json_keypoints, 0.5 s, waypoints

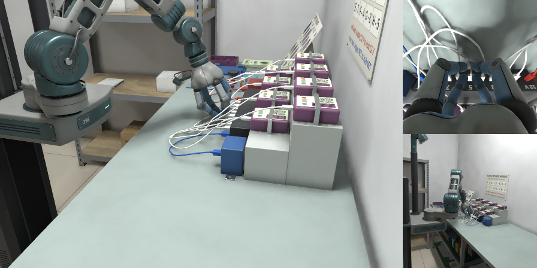R 506 218 857, 39 2 -92, 62 73 28, 21, tips 0 -20 158, 21 0 158, 0 19 158, -19 0 157. Base. Camera 743 -795 1276, -26 86 -44, 96 28 -1
{"arm": {"points": [459.4, 215.5, 967.4, 493.7, 203.0, 851.2, 519.0, 232.9, 862.7], "thumb": [0.0, -20.4, 157.7], "index": [20.9, 0.0, 157.9], "middle": [0.0, 19.4, 157.7], "ring": [-19.5, 0.0, 157.4]}, "base": [0.0, 0.0, 0.000]}

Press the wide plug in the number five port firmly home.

{"arm": {"points": [459.5, 219.1, 952.7, 493.7, 206.3, 836.5, 519.3, 236.6, 848.0], "thumb": [0.0, -20.6, 157.8], "index": [20.4, 0.0, 157.2], "middle": [0.0, 19.4, 158.0], "ring": [-19.7, 0.0, 157.4]}}
